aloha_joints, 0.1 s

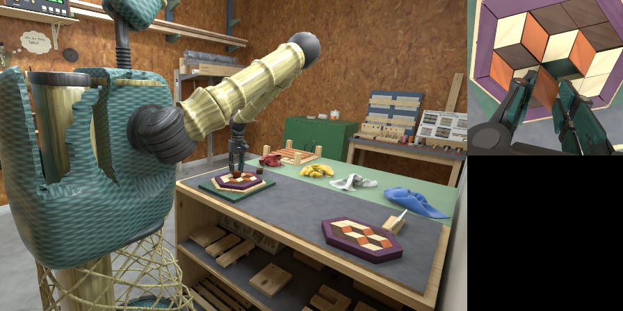R joints 124 16 48 118 -70 -51 18, 595 21 92, 0 -1 -100, -90 44 -1, 34. Torso joints 595. Base. Camera -304 -841 508, 69 68 -27, 71 -70 4
[2.156, 0.288, 0.831, 2.056, -1.228, -0.886, 0.316, 0.30, 0.595, 0.000, 0.000, 0.000]

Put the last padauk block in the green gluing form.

[2.153, 0.285, 0.827, 2.057, -1.232, -0.881, 0.320, 0.25, 0.595, 0.000, 0.000, 0.000]
